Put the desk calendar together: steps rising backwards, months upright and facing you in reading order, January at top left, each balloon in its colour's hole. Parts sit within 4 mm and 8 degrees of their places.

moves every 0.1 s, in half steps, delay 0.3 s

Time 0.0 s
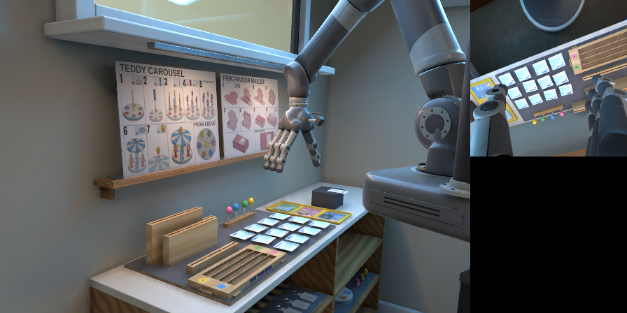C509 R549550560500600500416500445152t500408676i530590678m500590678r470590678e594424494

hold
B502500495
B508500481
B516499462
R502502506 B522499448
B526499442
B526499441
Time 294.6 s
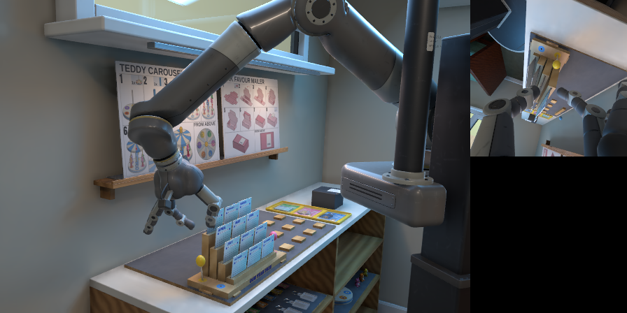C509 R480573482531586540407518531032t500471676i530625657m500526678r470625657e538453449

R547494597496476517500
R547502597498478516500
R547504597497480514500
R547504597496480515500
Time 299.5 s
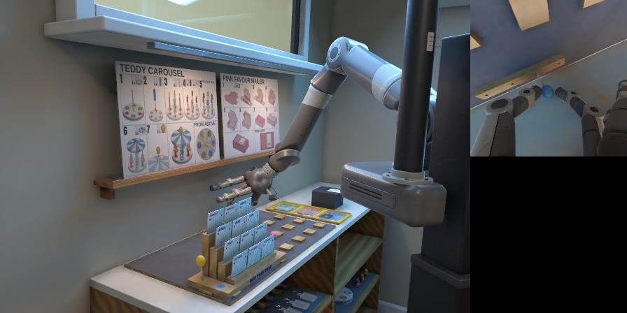C509 R503601612435574514437457436023t500476676i530625657m500522678r470625657e584468558

Rt500508498i500496504m500493497r500498502
Rt500512497i500493506m500488495r500494505
Rt500512496i500493506m500486494r500491508
Ri500492506r500492507
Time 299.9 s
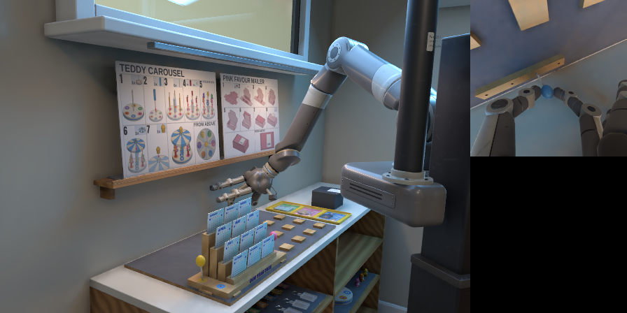C509 R503601612435574514437457436020t500475676i530624657m500519677r470624658e584468558

Ri500492506m500486495r500492506
Ri500492506r500492506
Ri500492505
R502500499499500503500i500492505
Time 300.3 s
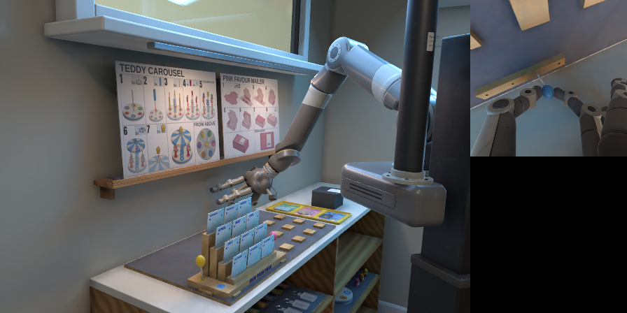C509 R503601612435574515437457436018t500477675i530614665m500518677r470614666e584468558

R506498499498500510500i500493504r500499500
R512496502495500518500i500493504
R512492503495500519500
R510488502496500517500i500495502r500495503
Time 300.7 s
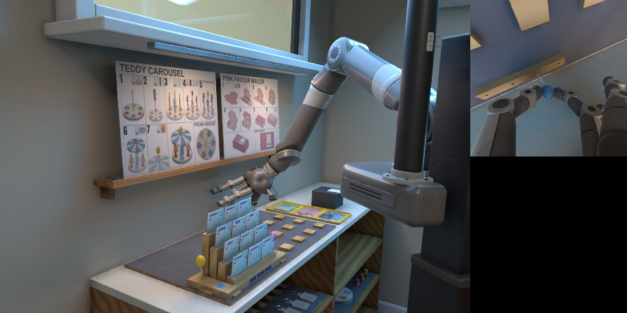C509 R504601612433573514438455436018t500477675i530605672m500518677r470608670e586469559

R507482501498500512500r500493504
R503480501i500497501
R500480500i500496501
R500484500t500509497m500490496r500497501
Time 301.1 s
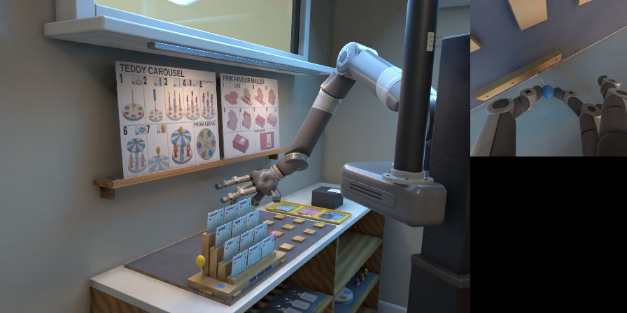C509 R506598612425564512444446437018t500477675i530598675m500518677r470603673e594471562

Rt500506499m500495499
R500498500t500496503i500530481m500510505r500525483
R500500500i500525486r500519488
Ri500518488r500516489
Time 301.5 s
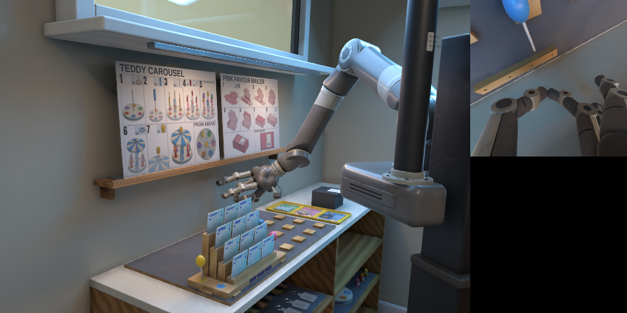C509 R506594612424564512444446437000t500486673i530594676m500506673r470599675e594469561

Ri500509493r500509493
R500500500
hold
R499500498498502501500t500493500m500507500
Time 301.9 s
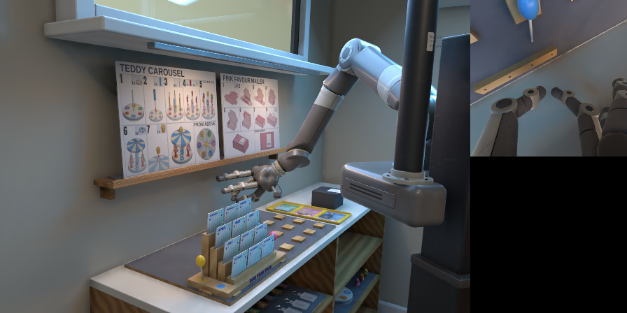C509 R506594612424564512444446437010t500482675i530619662m500515678r470620661e594469561

R503500497494506502500t500489500m500511500
R507500495492512506500r500502498
R509500492486520508500
R510500487481524511500
